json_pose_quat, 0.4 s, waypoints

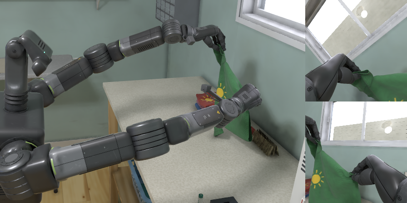R 800 23 1131, 48 71 -52, 73 0 68, 0, tips 15 40 125, 21 54 126, 4 50 127, -13 47 122, -28 49 109. L 798 238 1252, 68 6 -73, -73 0 -68, 0, tips 14 -40 125, 22 -51 126, 4 -50 126, -12 -47 122, -28 -48 110. Base. Camera 131 -1046 1638, 27 88 -40, 96 -28 3
{"right": {"position": [0.800, 0.023, 1.131], "rotation": [0.016, -0.508, -0.707, -0.491], "gripper": 0.000, "thumb": [0.015, 0.040, 0.125], "index": [0.021, 0.054, 0.126], "middle": [0.004, 0.050, 0.127], "ring": [-0.013, 0.047, 0.122], "little": [-0.028, 0.049, 0.109]}, "left": {"position": [0.798, 0.238, 1.252], "rotation": [0.277, -0.666, 0.650, -0.240], "gripper": 0.000, "thumb": [0.014, -0.040, 0.125], "index": [0.022, -0.051, 0.126], "middle": [0.004, -0.050, 0.126], "ring": [-0.012, -0.047, 0.122], "little": [-0.028, -0.048, 0.110]}, "base": [0.000, 0.000, 0.000]}

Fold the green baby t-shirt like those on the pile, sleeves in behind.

{"right": {"position": [0.778, 0.023, 1.116], "rotation": [0.034, -0.522, -0.707, -0.476], "thumb": [0.017, 0.060, 0.117], "index": [0.020, 0.041, 0.122], "middle": [0.005, 0.042, 0.124]}, "left": {"position": [0.777, 0.239, 1.236], "rotation": [0.258, -0.673, 0.657, -0.220], "thumb": [0.017, -0.060, 0.117], "index": [0.020, -0.038, 0.121], "middle": [0.005, -0.043, 0.123], "little": [-0.028, -0.049, 0.110]}, "base": [0.001, 0.000, 0.000]}
